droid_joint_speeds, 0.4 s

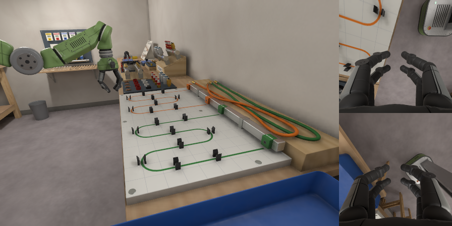R joints 89 -30 88 53 125 142 -106, 86 -574 78, 1 0 -100, -78 62 -1, 24, tips 18 -20 147, 18 19 147, -18 20 147, -18 -20 147. L joints 3 21 28 64 119 149 116, 585 219 60, 0 0 -100, -100 1 0, 23, tips 18 20 147, 18 -19 146, -18 -19 146, -18 19 146. Torso joints 787. Base. Camera 366 -674 299, 48 78 -40, 84 -54 -3

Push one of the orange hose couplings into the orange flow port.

[0.00, -0.01, 0.00, 0.00, 0.00, 0.00, 0.00, 0.81, 0.000, 0.000, 0.000, 0.000, 0.000, 0.000, 0.000, 0.000, 0.000, 0.000, 0.000, 0.000, 0.00, 0.00, 0.00, 0.00, 0.00, 0.00, 0.00, 0.81, 0.000, 0.000, 0.000, 0.000, 0.000, 0.000, 0.000, 0.000, 0.000, 0.000, 0.000, 0.000, 0.000, 0.229, 0.107, -0.154]
